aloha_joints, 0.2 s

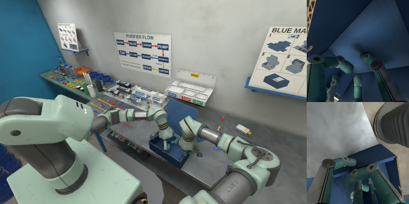R joints 82 28 -97 104 -132 97 107, 478 -102 65, 5 -1 -100, -51 86 -3, 20, tips 0 -13 137, -17 -11 95, -17 11 149. L joints 63 23 -75 89 -127 91 111, 488 8 27, -9 -37 -92, 21 90 -38, 19, tips 0 14 152, 17 -9 109, -17 -9 108. Torso joints 395. Base. Camera 22 -254 784, 63 50 -59, 57 -82 -8
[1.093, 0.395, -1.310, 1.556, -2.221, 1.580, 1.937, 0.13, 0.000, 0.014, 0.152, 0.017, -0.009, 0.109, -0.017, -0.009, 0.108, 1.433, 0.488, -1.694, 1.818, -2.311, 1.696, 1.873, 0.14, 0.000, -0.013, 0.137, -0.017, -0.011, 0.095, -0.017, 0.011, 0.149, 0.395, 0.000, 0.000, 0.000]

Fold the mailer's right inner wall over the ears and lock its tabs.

[0.881, 0.386, -1.087, 1.482, -1.989, 1.345, 1.732, 0.22, 0.000, 0.033, 0.156, 0.017, -0.009, 0.109, -0.016, -0.009, 0.108, 1.432, 0.492, -1.694, 1.819, -2.309, 1.695, 1.871, 0.03, 0.000, -0.010, 0.135, -0.018, -0.010, 0.096, -0.006, 0.004, 0.144, 0.395, 0.000, 0.000, 0.000]
